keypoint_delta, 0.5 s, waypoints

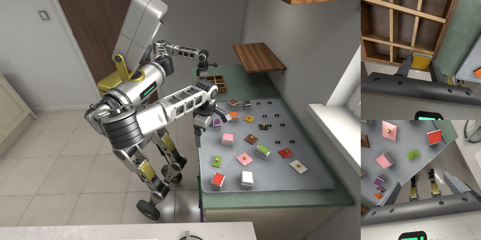R 55 546 504, 0 100 0, -49 0 -87, 110. L 102 698 1115, 0 100 0, -3 0 -100, 45. Base. Camera 753, -6 67 74, 100 8 0

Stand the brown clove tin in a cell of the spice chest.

R500500500 L501482499498499485500500515 B500500500
